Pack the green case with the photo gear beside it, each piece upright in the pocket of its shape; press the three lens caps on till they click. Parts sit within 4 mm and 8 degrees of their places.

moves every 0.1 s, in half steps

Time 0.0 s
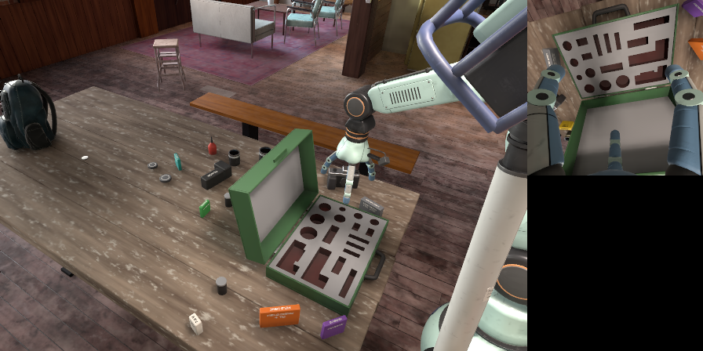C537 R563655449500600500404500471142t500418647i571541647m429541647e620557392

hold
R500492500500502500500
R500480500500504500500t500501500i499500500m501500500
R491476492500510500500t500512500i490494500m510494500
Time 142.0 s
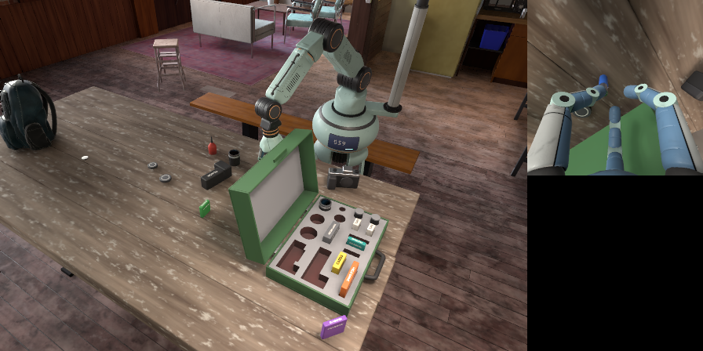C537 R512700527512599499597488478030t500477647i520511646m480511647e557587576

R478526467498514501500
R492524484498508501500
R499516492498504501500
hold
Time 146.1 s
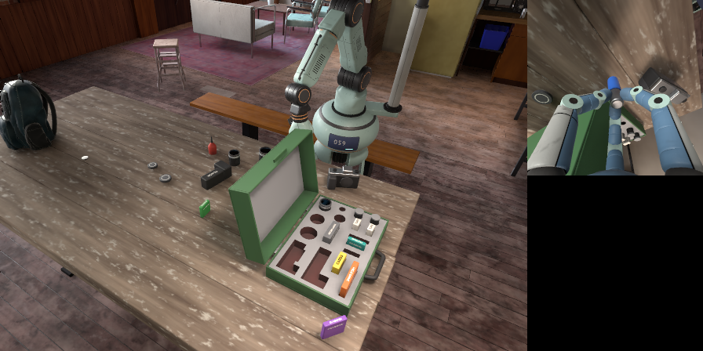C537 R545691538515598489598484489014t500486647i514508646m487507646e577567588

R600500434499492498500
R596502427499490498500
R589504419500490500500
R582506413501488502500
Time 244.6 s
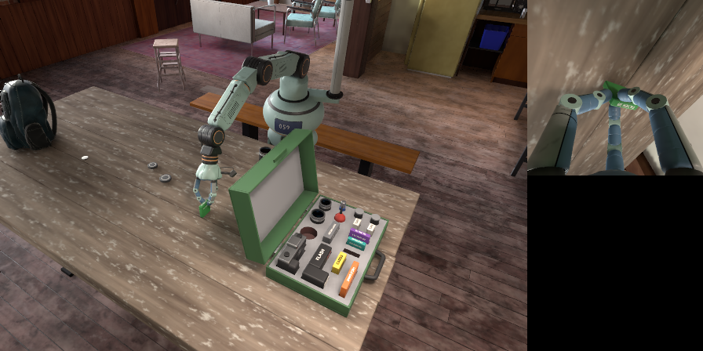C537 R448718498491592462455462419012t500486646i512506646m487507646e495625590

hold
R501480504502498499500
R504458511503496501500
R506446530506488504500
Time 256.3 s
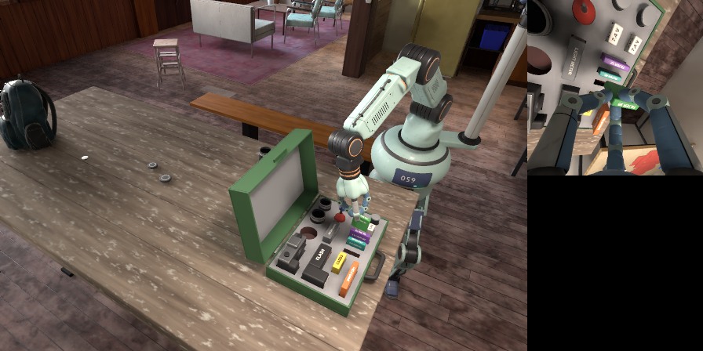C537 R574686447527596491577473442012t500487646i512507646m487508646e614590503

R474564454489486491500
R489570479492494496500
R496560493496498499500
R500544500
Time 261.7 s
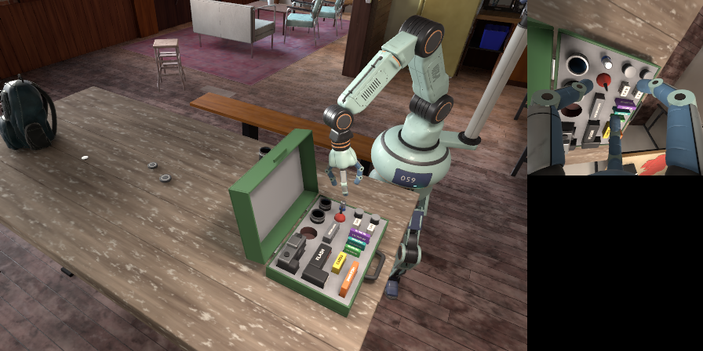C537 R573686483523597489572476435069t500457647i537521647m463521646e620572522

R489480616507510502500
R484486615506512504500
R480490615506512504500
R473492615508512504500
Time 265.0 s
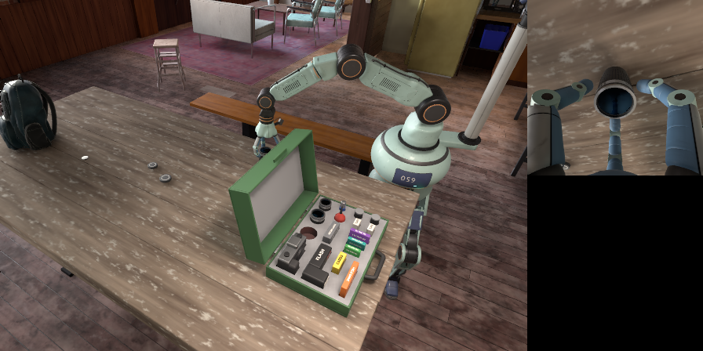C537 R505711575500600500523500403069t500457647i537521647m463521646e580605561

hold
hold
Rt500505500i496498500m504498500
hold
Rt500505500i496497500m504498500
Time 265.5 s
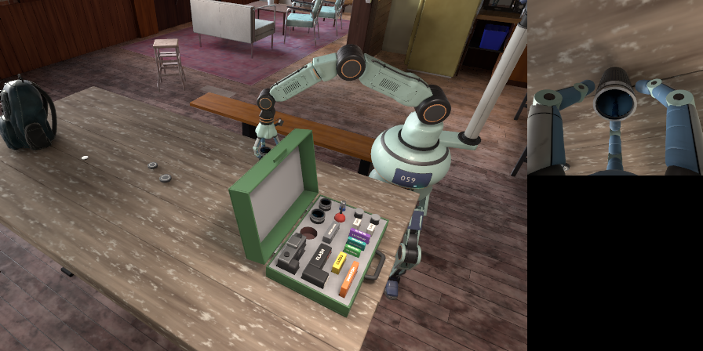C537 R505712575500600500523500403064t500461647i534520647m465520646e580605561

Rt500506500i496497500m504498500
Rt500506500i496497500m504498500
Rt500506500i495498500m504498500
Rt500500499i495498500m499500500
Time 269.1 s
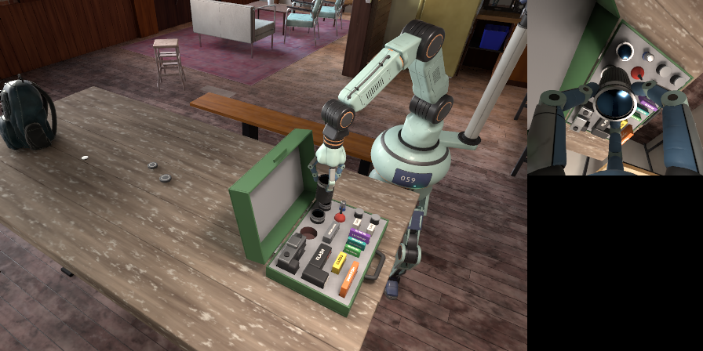C537 R553678476500600502589501454052t500467646i529516646m470517646e618576517

R438536409496474501500
R445544419496478501500
R465552446498486501500
R483554474498492501500
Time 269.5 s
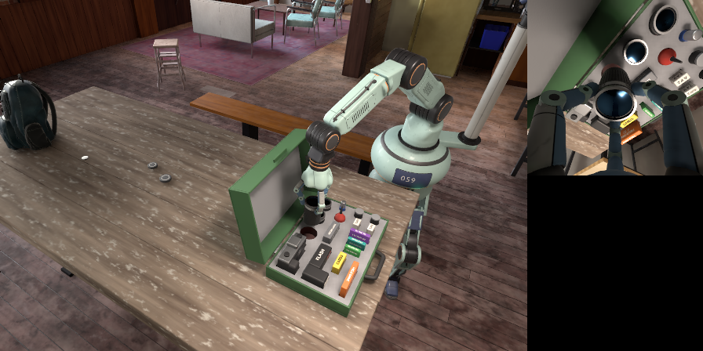C537 R542688459500600501595500469052t500467646i529516646m470517646e607593507

R493550492
R497540499498498501500
R500522500
hold
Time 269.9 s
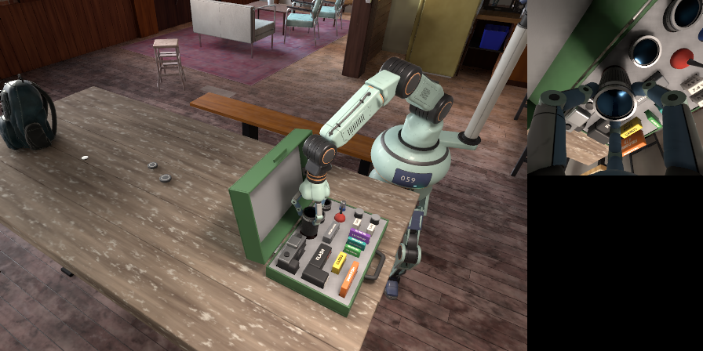C537 R541697458500600500596500471052t500467646i529516646m470517646e605598505

hold
hold
R500500500
R500502500
R500504500501500502500
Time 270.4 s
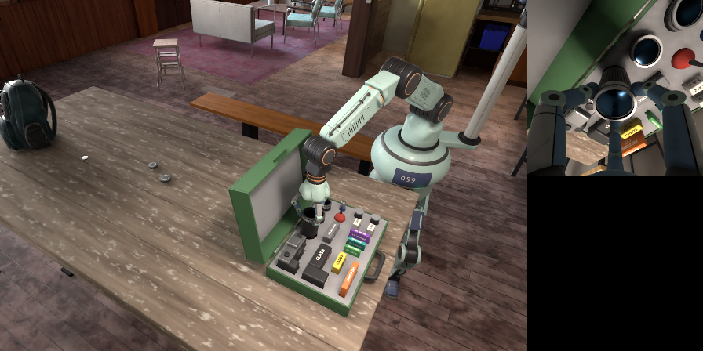C537 R541697458500600500596500471052t500467646i529516646m470517646e605598505

R500506500
R500506500
R500506500
R500508500
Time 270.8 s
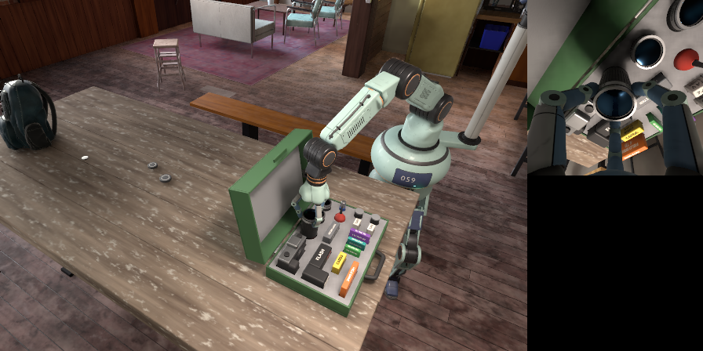C537 R541699458499600500596501471052t500467646i529516646m470517646e605598504

R500508500
R500508500
R500508500
R500508500
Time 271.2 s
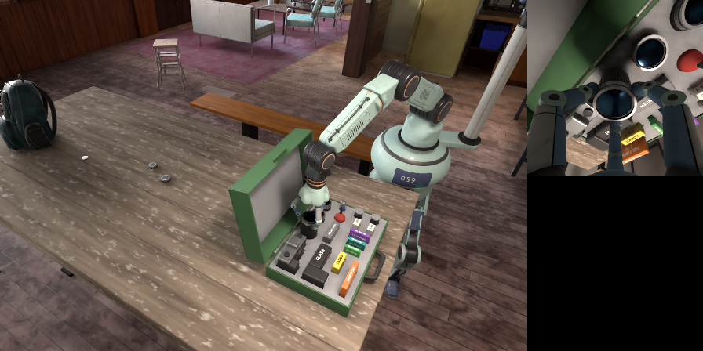C537 R541702458499600501596501471052t500467646i529516646m470517646e604600504

R500508500
R500508500
R500510500
R500510500
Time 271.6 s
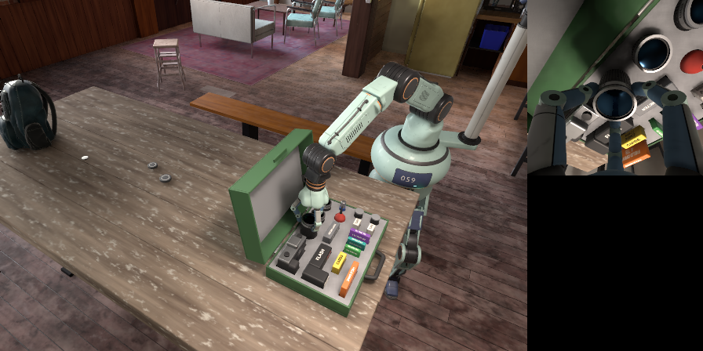C537 R541704458499600500596501471052t500467646i529516646m470517646e604601504

R502508499
R502508499
R500508500
R500508500
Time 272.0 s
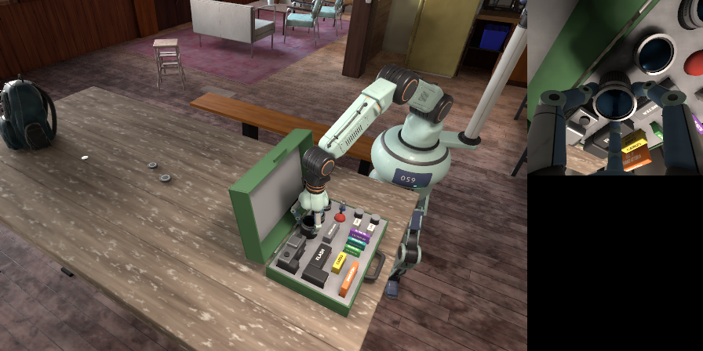C537 R541707458499600501596501471052t500467646i529516646m470517646e603602503

R500508500
R500506500t500518494i479486490m520485491
hold
hold
R501502502t500509498i489493497m511493497
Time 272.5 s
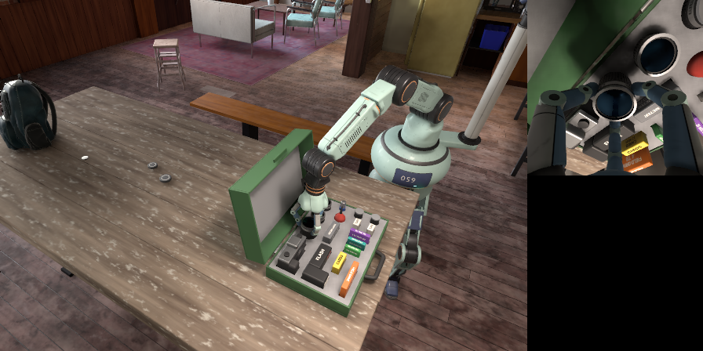C537 R541708458499600500596501471052t500466646i529516646m470517646e603603503

Rt500501500i500500501m501500500
R500502500t500498500i502501500m498501500
Rt500496500i504502500m497502500
hold
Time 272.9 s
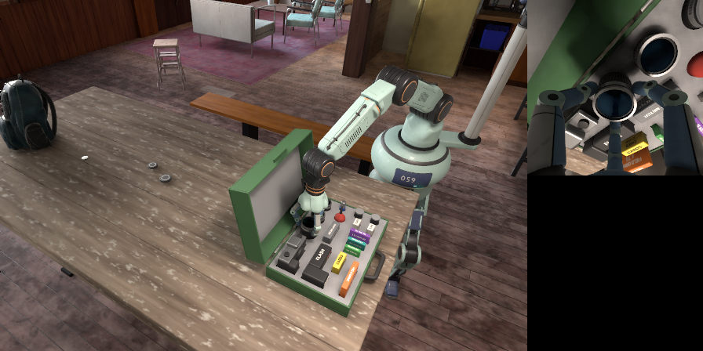C537 R541708458499600500596501471056t500464647i531517647m468518646e603603503

Rm498501500
Rt500499500i502501500m499500500
Rt500499500
R500490500i501501500m500501500
R500472500m500501500
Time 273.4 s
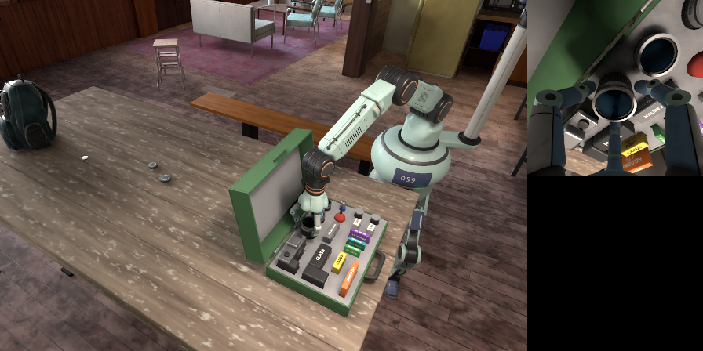C537 R541708458499600500596501471062t500461647i534519647m466519646e603603503

R505456503
R510450505500502500500
R530456515500504500500
R558462529500508500500
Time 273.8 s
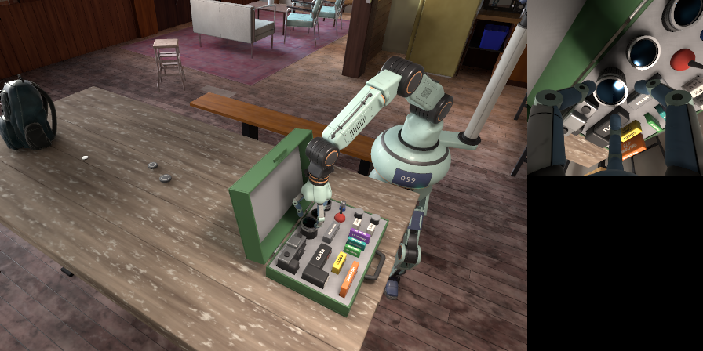C537 R544698459499600500595501469062t500461647i534519647m466520646e607595505

R585466539499508498500
R599472543499508498500
R603478543501508497500
R603480543501508497500
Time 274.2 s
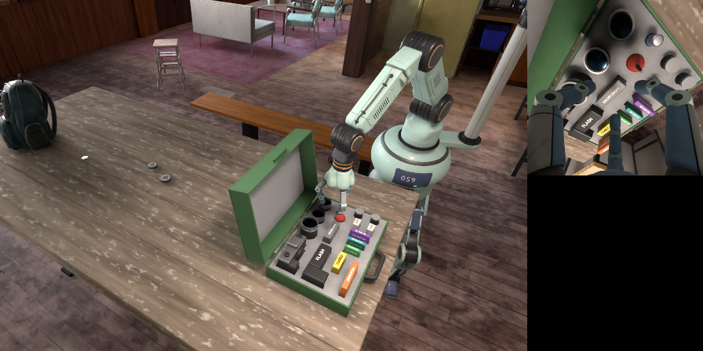C537 R564692468499600499593501463062t500461647i534519647m466520646e620577512

R605488542502508499500
R603502543502508499500
R591514539501506497500
R570524533501506497500
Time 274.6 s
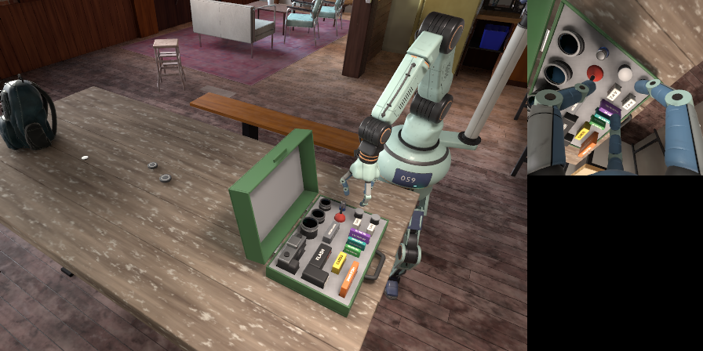C537 R586692477499600500591501458062t500461647i534519647m466520646e633567518

R548528522501506497500
R528528514
R515520506499502498500
hold
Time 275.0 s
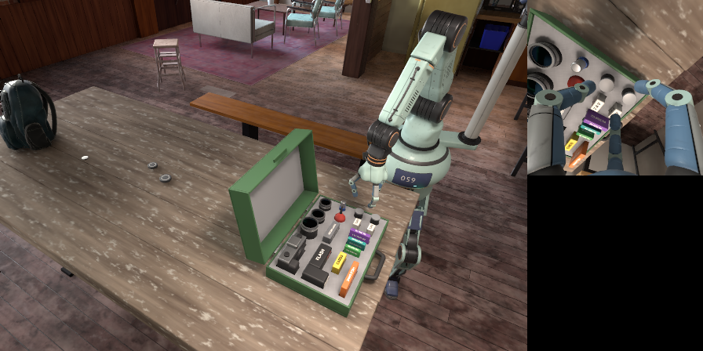C537 R593697481500600500589500455062t500461647i534519647m466520646e634567518

R501502502500500500500
R500500500
hold
B497499498
B491495494
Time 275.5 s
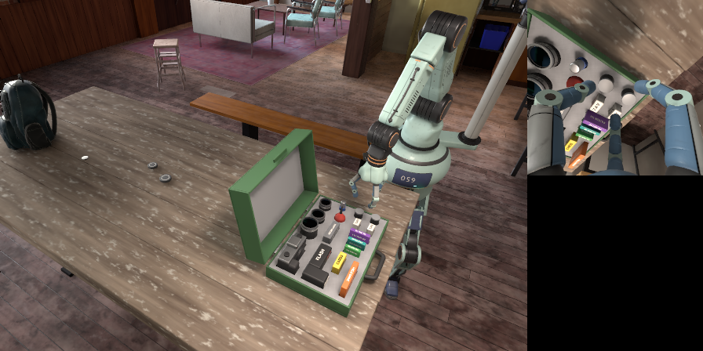C537 R593697481500600500589500455062t500461647i534519647m466520646e634567518

B481490488
B471485481
B461480475
B454476471
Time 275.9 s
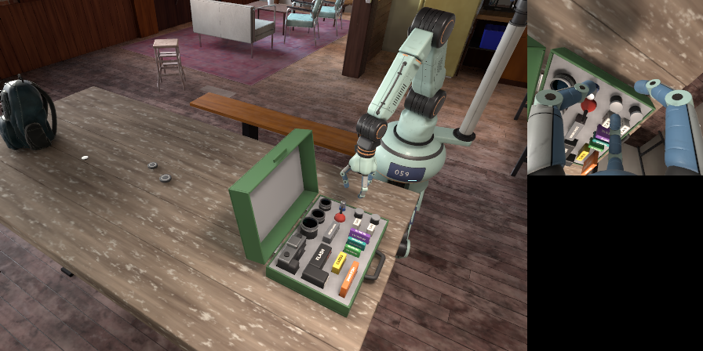C537 R588698494500600500587500451062t500461647i534519647m466520646e629567532

B448473467
B444472465
B441471463
B442471463
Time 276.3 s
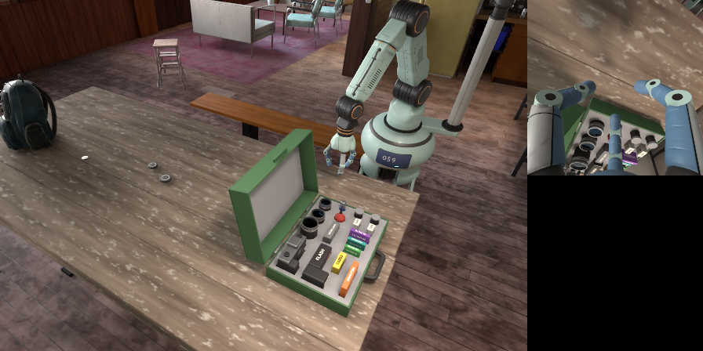C537 R576697533500600500581500442062t500461647i534519647m466520646e622567562

B442471463
B446473465
B451475468
B457478472
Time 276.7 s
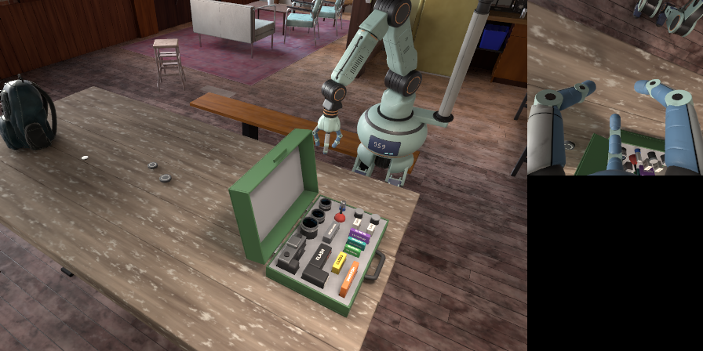C537 R569697565500600500575500434062t500461647i534519647m466520646e618567593

B465482478
B475487484
B485492490
hold
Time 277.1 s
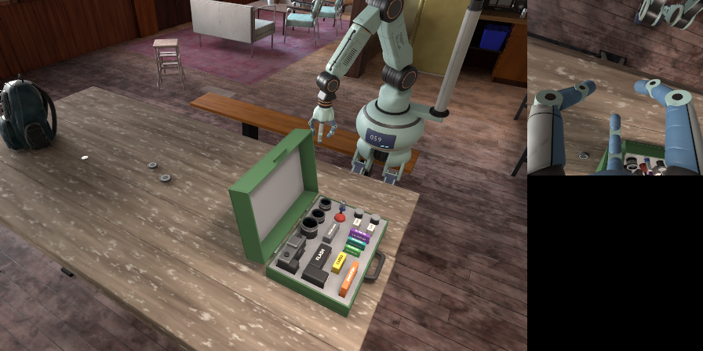C537 R567697587500600499571500429062t500461647i534519647m466520646e617567608

B500499500
B501497502
B501494502
B501491502
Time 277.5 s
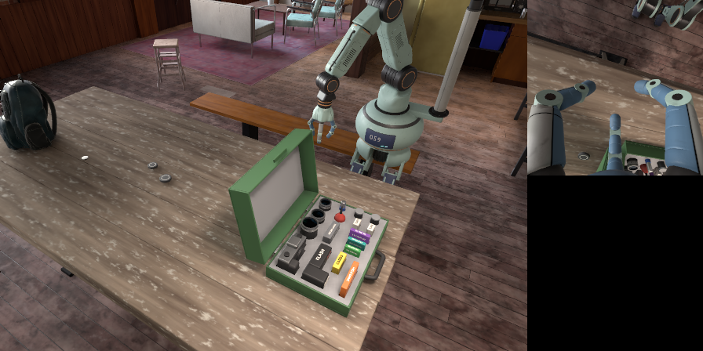C537 R566697586500600500571500430062t500461647i534519647m466520646e616567609

B502489503
B503487504
B503485505
B503483505
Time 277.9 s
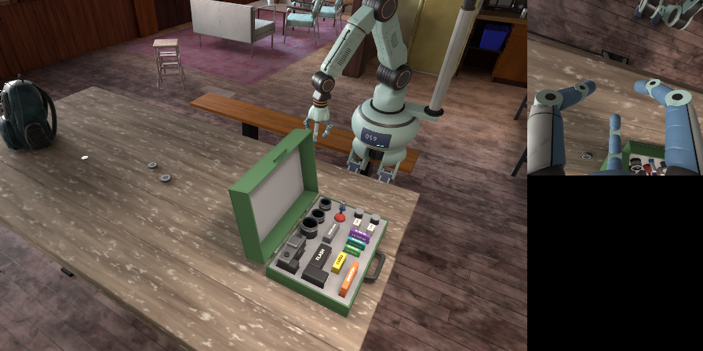C537 R561697587500600500572500431062t500461647i534519647m466520646e611567610

B504481506
B504479506
B505476507
B505475508
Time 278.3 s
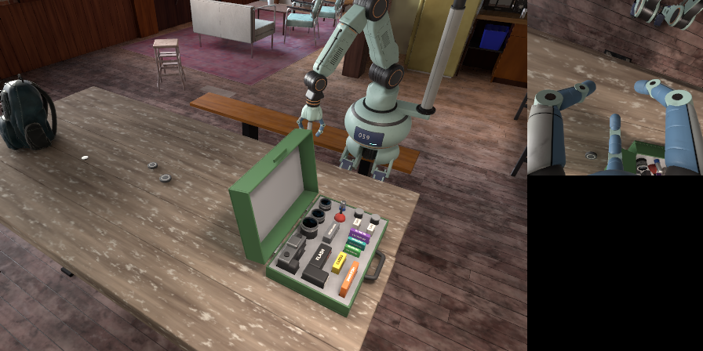C537 R554697588500600500573500432062t500461647i534519647m466520646e602567613

B506474508
B506472509
B507470509
B507468510
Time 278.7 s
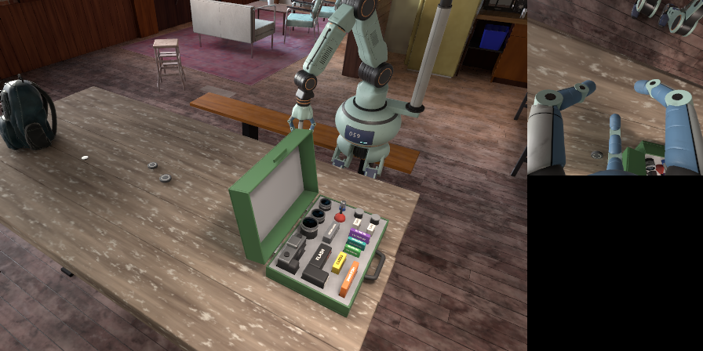C537 R544697590500600500575500434062t500461647i534519647m466520646e591567615

B507467510
B507465511
B508464511
B508463511
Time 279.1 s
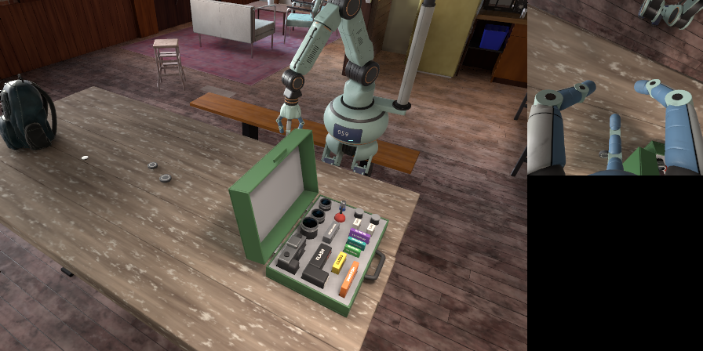C537 R530697592500600500577500436062t500461647i534519647m466520646e577567618

B508463511
B508463512
B509462512
B509461512
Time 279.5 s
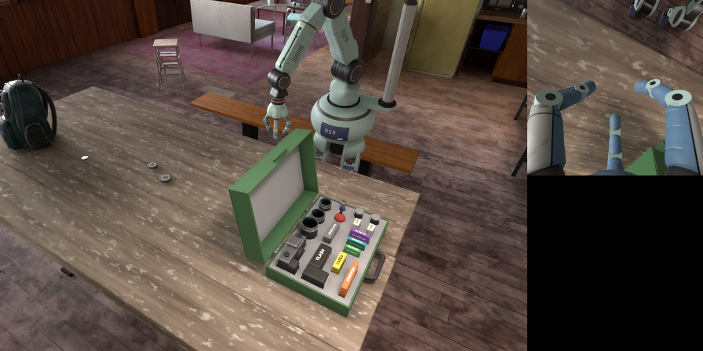C537 R517697593500600500579500439062t500461647i534519647m466520646e562567621

B509460512
B508460513
B508460513
B509460512
